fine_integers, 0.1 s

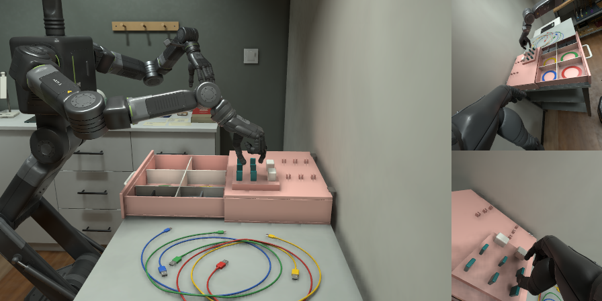R 670 -325 962, 11 0 -99, 99 -1 11, 19, tips 15 23 124, 16 70 125, 6 43 75, -10 40 66, -22 39 60. L 458 214 1085, 0 0 -100, -57 82 0, 96, tips 15 12 123, 21 -106 124, 4 -106 125, -13 -107 122, -28 -104 102. Base. Camera 641 -1363 1324, -4 95 -31, 100 4 0
67045,-32523,96220,21786,21517,1300,1910,1520,2269,12408,1555,7035,12504,615,4322,7458,-1005,3986,6640,-2178,3876,5998,45768,21384,108523,-9381,29976,-18,9600,1503,1198,12309,2111,-10565,12424,399,-10619,12530,-1256,-10691,12154,-2816,-10437,10222,0,0,0

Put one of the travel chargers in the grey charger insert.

71486,-32352,96559,21613,21521,1298,1913,1485,2213,12418,1507,7000,12512,609,4369,7450,-1010,4029,6625,-2155,3880,6009,45782,21374,108510,-9382,29982,-28,9600,1502,1197,12309,2112,-10564,12424,399,-10618,12530,-1256,-10692,12153,-2816,-10436,10223,1,-7,2
